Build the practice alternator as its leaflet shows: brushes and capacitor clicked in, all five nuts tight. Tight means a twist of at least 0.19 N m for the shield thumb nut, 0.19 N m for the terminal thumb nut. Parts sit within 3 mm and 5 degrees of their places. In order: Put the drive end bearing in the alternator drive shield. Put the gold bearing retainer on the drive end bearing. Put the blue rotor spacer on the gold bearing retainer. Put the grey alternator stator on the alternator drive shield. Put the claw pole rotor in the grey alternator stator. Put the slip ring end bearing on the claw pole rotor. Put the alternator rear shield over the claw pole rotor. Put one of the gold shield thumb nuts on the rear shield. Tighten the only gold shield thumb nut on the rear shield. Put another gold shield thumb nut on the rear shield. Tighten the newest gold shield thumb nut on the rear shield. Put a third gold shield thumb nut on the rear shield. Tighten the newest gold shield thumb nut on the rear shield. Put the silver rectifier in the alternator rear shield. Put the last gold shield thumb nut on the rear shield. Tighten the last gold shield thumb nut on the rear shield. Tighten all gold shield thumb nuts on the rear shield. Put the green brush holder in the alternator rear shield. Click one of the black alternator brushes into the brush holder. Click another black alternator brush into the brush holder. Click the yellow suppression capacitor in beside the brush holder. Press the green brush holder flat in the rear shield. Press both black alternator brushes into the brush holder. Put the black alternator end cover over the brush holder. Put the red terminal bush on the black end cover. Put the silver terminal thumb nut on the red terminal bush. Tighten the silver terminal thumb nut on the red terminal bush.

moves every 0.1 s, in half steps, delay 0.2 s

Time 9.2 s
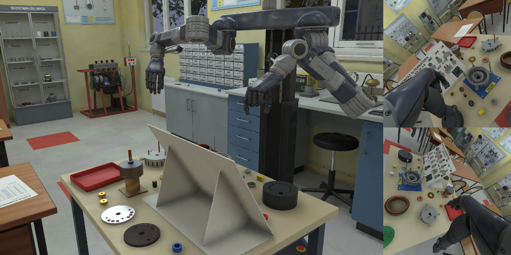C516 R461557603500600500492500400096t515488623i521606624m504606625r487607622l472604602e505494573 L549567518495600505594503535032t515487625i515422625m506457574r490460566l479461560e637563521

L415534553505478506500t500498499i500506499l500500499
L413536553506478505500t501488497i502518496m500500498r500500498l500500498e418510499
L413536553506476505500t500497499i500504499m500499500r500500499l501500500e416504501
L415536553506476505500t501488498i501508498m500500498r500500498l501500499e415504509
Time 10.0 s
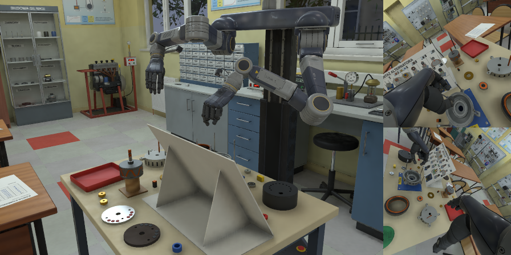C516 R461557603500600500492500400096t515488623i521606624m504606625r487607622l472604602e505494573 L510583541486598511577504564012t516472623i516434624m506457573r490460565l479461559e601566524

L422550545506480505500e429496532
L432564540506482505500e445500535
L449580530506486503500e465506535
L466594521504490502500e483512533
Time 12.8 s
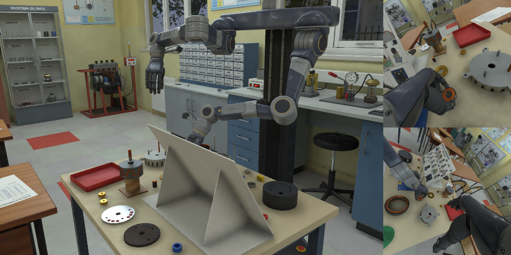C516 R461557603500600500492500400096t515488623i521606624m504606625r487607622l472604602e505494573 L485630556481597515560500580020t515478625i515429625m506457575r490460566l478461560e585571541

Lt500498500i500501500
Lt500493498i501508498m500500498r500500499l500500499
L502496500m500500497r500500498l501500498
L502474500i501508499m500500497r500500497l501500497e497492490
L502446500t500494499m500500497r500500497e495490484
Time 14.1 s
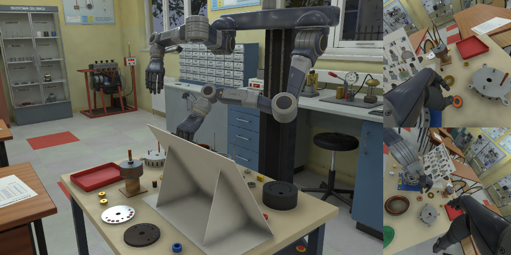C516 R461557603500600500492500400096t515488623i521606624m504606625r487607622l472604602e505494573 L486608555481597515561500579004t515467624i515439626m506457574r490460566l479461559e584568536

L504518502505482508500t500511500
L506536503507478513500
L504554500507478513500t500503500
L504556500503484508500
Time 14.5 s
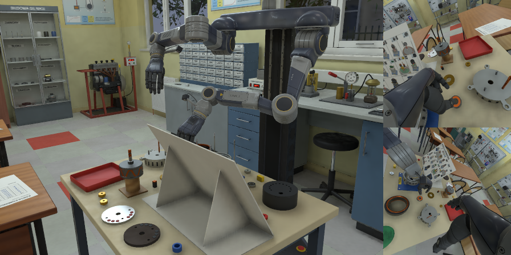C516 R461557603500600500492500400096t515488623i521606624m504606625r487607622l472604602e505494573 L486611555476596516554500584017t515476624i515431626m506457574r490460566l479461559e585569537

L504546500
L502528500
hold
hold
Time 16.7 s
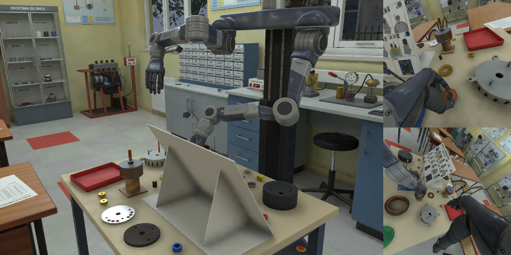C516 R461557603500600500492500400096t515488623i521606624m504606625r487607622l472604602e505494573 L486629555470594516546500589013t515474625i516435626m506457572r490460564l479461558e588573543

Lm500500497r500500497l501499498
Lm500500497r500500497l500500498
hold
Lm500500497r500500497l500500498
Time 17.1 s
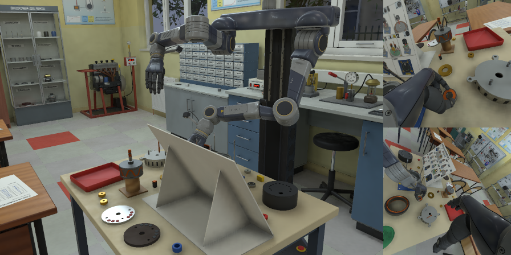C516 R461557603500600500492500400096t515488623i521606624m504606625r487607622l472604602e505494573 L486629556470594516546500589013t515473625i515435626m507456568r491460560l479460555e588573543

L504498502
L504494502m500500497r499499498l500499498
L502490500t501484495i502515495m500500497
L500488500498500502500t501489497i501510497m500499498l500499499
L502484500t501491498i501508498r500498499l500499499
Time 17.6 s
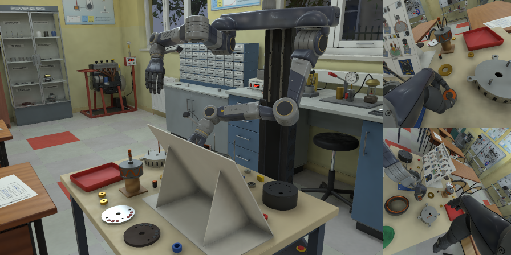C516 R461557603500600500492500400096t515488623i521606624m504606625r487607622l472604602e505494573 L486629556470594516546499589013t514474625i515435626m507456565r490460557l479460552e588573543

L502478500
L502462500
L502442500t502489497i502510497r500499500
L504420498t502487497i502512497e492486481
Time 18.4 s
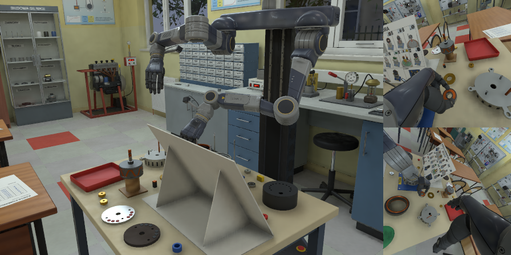C516 R461557603500600500492500400096t515488623i521606624m504606625r487607622l472604602e505494573 L487607555470594516547500588013t515473625i515435626m507455563r490457556l478459551e588571537

L566430456498538498500e570500460
L579448451500544498500e589504466
L583460447500546500500e597504472
L581480449502546500500e598504482
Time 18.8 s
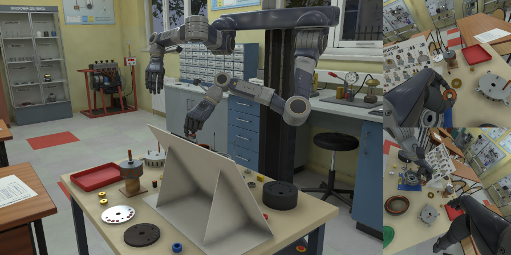C516 R461557603500600500492500400096t515488623i521606624m504606625r487607622l472604602e505494573 L499590547476595521566500575013t514473625i516435626m507455563r490457556l478459551e601570529

L574502452502542500500e591504496
L557536465502532500500e577512515
L538566475502522500500e558518529
L521584488502512500500e539522540
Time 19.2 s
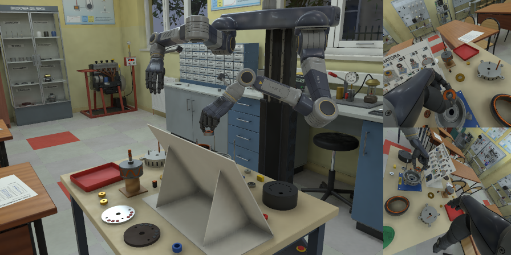C516 R461557603500600500492500400096t515488623i521606624m504606625r487607622l472604602e505494573 L516588536483594528586500551013t514473625i516435626m507455563r490457556l478459551e621572529

L508590497e525522540
L504574500
L502550500
L502526500
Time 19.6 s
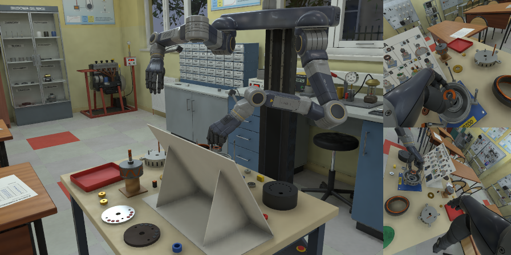C516 R461557603500600500492500400096t515488623i521606624m504606625r487607622l472604602e505494573 L519606534485594531590500544013t514473625i516435626m507455563r490457556l478459551e627577537

hold
hold
hold
hold
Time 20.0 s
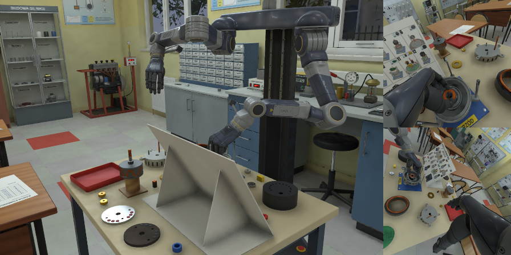C516 R461557603500600500492500400096t515488623i521606624m504606625r487607622l472604602e505494573 L519611534485594531590500544013t514473625i516435626m507455563r490457556l478459551e628578539

L498502500506502501500
L496504498510502501500
L498506498508500501500
L500508500
L500508502
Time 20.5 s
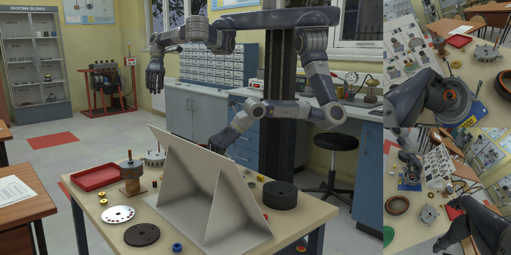C516 R461557603500600500492500400096t515488623i521606624m504606625r487607622l472604602e505494573 L519612533485592536590498543013t514473625i516435626m507455563r490457556l478459551e627577537

L502508502
L502508502
L502508502
L502508502
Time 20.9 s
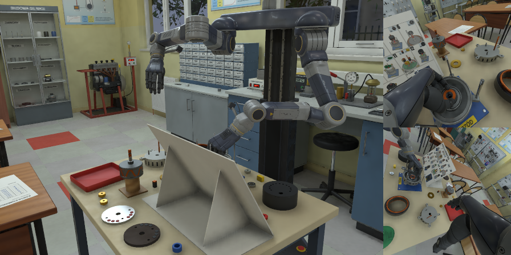C516 R461557603500600500492500400096t515488623i521606624m504606625r487607622l472604602e505494573 L519614534485592536590498543013t514473625i516435626m507455563r490457556l478459551e627577538

L502508500
hold
L502500502
hold
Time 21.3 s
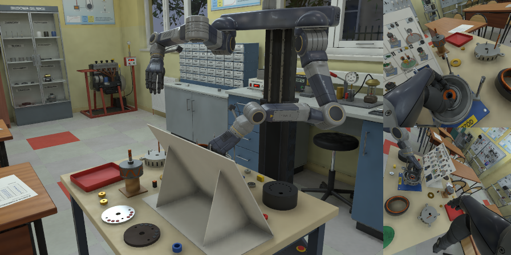C516 R461557603500600500492500400096t515488623i521606624m504606625r487607622l472604602e505494573 L519616534485592536590498543013t514473625i516435626m507455563r490457556l478459551e627578539

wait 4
L500500502
hold
L502498502
hold
Li502517494
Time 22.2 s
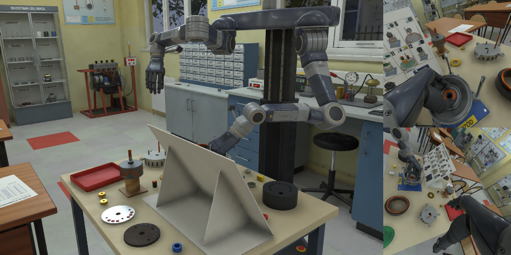C516 R461557603500600500492500400096t515488623i521606624m504606625r487607622l472604602e505494573 L518616534485592536590498543013t514473625i516435626m507455563r490457556l478459551e627578539

Lt502486496i501512496m500500502r500501502l500500501
Lt502495499i500503499m500500506r500501504l500501503
Lt501501500i499497500m499499507r500504507l500501505
Lt501502500i499496500m500501505r500502507l500501504
Lm500500503
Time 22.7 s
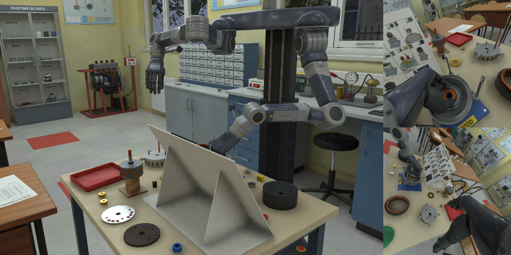C516 R461557603500600500492500400096t515488623i521606624m504606625r487607622l472604602e505494573 L519616534485592536590498543013t514473625i515434625m506456568r490459560l478460554e627578539

Lm500500502r500499503l500500502
L502500502m500500502r500500502
L502496502m500500502l501500502
L502476502l501501502
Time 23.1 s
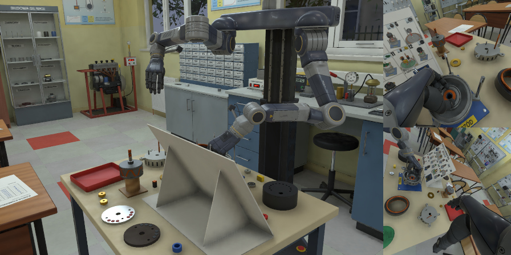C516 R461557603500600500492500400096t515488623i521606624m504606625r487607622l472604602e505494573 L518616534485592536590498543017t515475625i515431626m506456572r490459565l478460557e627578539

L502450500i500501500m500500502
L498424500e489480463
L494406501500498500500e480472450
L480402502498492498500e461468444
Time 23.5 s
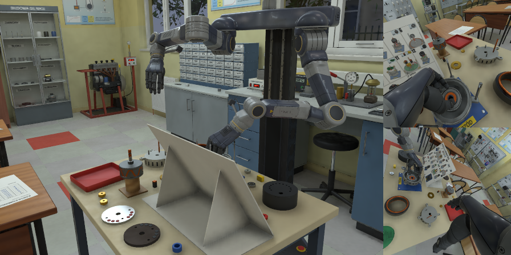C516 R461557603500600500492500400096t515488623i521606624m504606625r487607622l472604602e505494573 L518606534485592536590498543016t515475625i515431626m507456574r490460566l479461559e626576535

L462408503498484498500t500504500i500497500e439464442
L437424505496476498500t500510500i500490500
L417442505494470495500
L405462506494466495500
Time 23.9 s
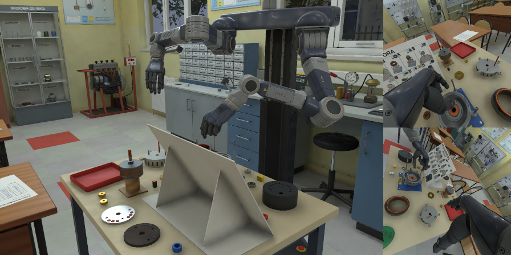C516 R461557603500600500492500400096t515488623i521606624m504606625r487607622l472604602e505495573 L510587534483593532585497553022t515479625i515427626m507456574r490460566l479461559e614568524

L401474505494462497500
L401484507494462499500e389454506
L403492508494462501500e394454517
L415516505496466502500
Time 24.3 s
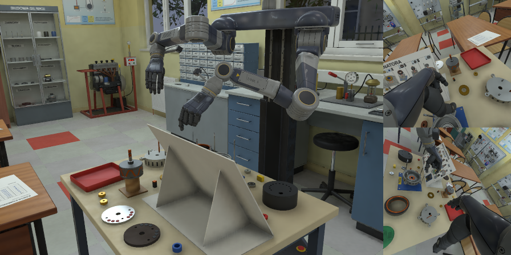C516 R461557603500600500492500400096t515488623i521606624m504606625r487607622l472604602e505494573 L488581534478595523567497574031t514485625i515421626m507456574r490460566l479461559e589559521

L432544502496472502500
L456574500498482502500
L478594500498490502500
L496606500e504524522
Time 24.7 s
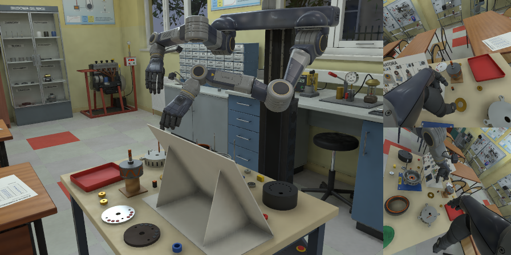C516 R461557603500600500492500400096t515488623i521606624m504606625r487607622l472604602e505494573 L472589535474595516551499586031t515485625i515421626m507456574r490460566l479461559e574555529

L504608498e508524519
L506606497e508524521
L506598499e502520522
L506576501
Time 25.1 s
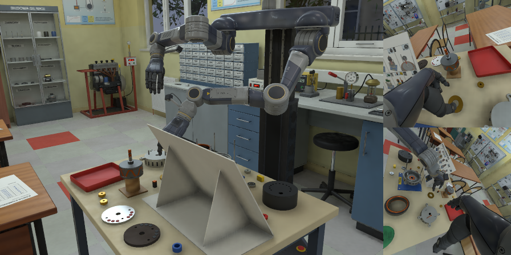C516 R461557603500600500492500400096t515488623i521606624m504606625r487607622l472604602e505494573 L470611535473595515549500587031t515485625i515421626m507456574r490460566l479461559e575560534

L506550501
L504524500
hold
L504500500
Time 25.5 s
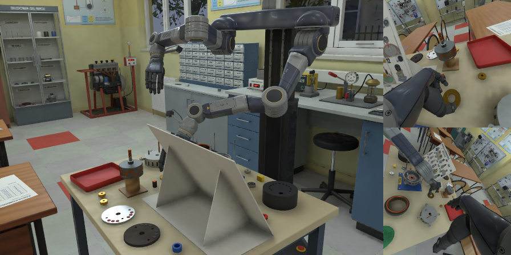C516 R461557603500600500492500400096t515488623i521606624m504606625r487607622l472604602e505494573 L471623535473595515549500587031t515485625i515421626m507456574r490460566l479461559e575562537

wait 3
L504516500
L504532498
L504534500500498500500
L502524500
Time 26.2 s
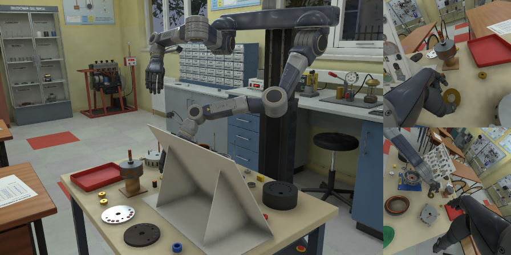C516 R461557603500600500492500400096t515488623i521606624m504606625r487607622l472604602e505494573 L471626535473595515549500587031t515485625i515421626m507456574r490460566l479461559e575563538

L502514500
hold
hold
Lt500498500i500504500
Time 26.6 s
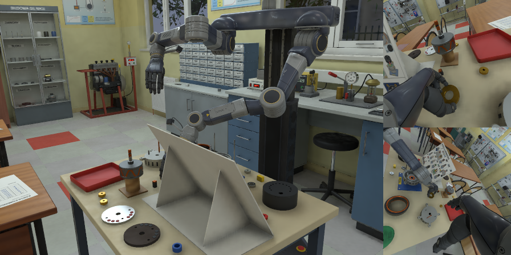C516 R461557603500600500492500400096t515488623i521606624m504606625r487607622l472604602e505494573 L471631535473595515549500587031t514485625i515421626m507456574r490460566l479461559e574563540

L504500500i500508500
Lt501491499i501507499m500500499r500500499
Lt501489499i501508499m500500497r500500497l500500498
Lt501489499i501508499
L504498500t501489499i501509499m500500497r500500497l501500497
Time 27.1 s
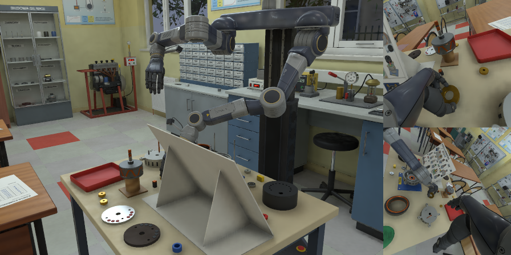C516 R461557603500600500492500400096t515488623i521606624m504606625r487607622l472604602e505494573 L471631535473595515549500587027t515483624i515425626m507456574r490460566l479461559e574563539

L502494500t501488498i501510498m500500497r500500497
L502488500t500488498i501512498m500500497l501499498
L502476500i501511498m500500497r500500497l500500498
L502458500t500493499i500507499m500500497l500500498
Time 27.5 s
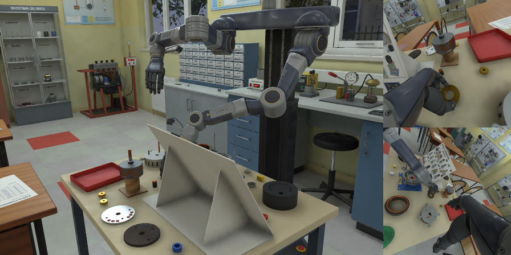C516 R461557603500600500492500400096t515488623i521606624m504606625r487607622l472604602e505494573 L471630535473595515548500587025t516480625i515424626m507456570r491460562l479461556e574563539

L502440500m500500497r500499497l500500498
L502420500t501491498i501509498m500500497l500499498e502484474
L504404500t501489498i501510498m500500497e501478470
L510396501500502500500t501487497i501512498m500499498r499499498l500499499e505480470
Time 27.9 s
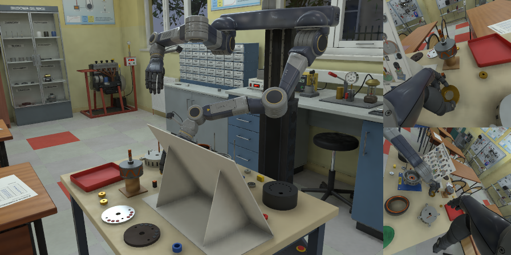C516 R461557603500600500492500400096t515488623i521606624m504606625r487607622l472604602e505494573 L471622535473595515548500587025t515480625i515424625m507456566r491460559l479460554e575563537

L518394500500506500500t501485497i501514498l500499499e509482471
L536400499500510500500t502483496i502516497r499499499l500499499e523488466
L556408499500514500500r500499499l500499499e537496463
L576426501500518498500m500500499r500498499e555506465
